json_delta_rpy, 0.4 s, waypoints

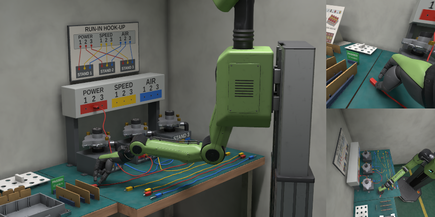R 598 -241 30, 39 26 -88, 79 -58 18, 3, tips 15 33 125, 16 59 125, 7 43 75, -10 40 66. Base. Camera 72 1637 733, 14 -97 -21, -99 -14 -1

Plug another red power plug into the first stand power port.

{"arm": {"position": {"x": 5.1, "y": 3.0, "z": -9.6}, "rotation": {"roll": 17.2, "pitch": -1.3, "yaw": -12.6}, "grip": 0.02, "thumb": {"thumb_x": 0.0, "thumb_y": 0.1, "thumb_z": 0.0}, "index": {"index_x": -0.1, "index_y": 0.3, "index_z": 0.0}, "middle": {"middle_x": 0.0, "middle_y": -0.1, "middle_z": 0.0}, "ring": {"ring_x": 0.0, "ring_y": 0.0, "ring_z": -0.1}}}
